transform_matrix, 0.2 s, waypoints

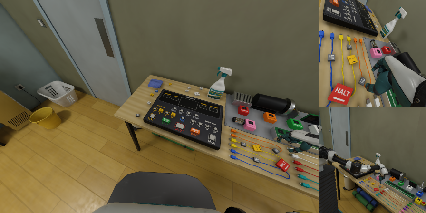R 341 -656 77, 0 2 -100, 88 47 1, 26, tips 15 19 125, 15 75 126, 6 43 74, -10 40 66, -22 39 59. Base. Camera 74 -3 650, 67 4 -75, 5 -100 -1
matrix: -0.469 0.883 0.002 0.341 0.883 0.469 0.019 -0.656 0.015 0.011 -1.000 0.077; gripper: 0.026; thumb: 0.015 0.019 0.125; index: 0.015 0.075 0.126; middle: 0.006 0.043 0.074; ring: -0.010 0.040 0.066; little: -0.022 0.039 0.059
base: 0.000 0.000 0.000

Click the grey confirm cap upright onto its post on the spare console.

matrix: -0.469 0.883 0.000 0.341 0.883 0.469 0.005 -0.660 0.004 0.002 -1.000 0.047; index: 0.015 0.075 0.125
